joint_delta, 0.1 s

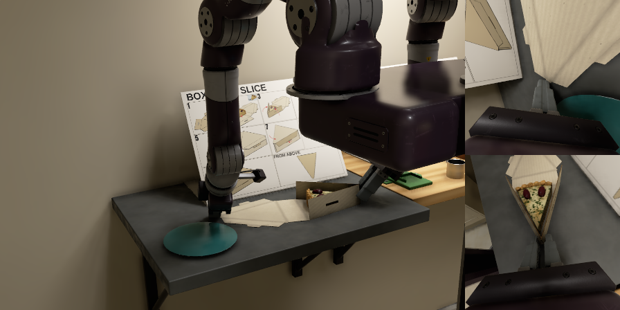R joints 22 62 48 74 92 40 -6, 382 -165 25, 21 60 -77, 94 -33 0, 14. L joints 3 64 47 69 163 38 -99, 507 175 17, 60 -14 -79, -72 32 -61, 0. Torso joints 920. Base. Camera -523 660 522, 84 -44 -31, -48 -88 -5

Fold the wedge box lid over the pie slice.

R498501501499502501499492 L500486503513490500508500 B500500500
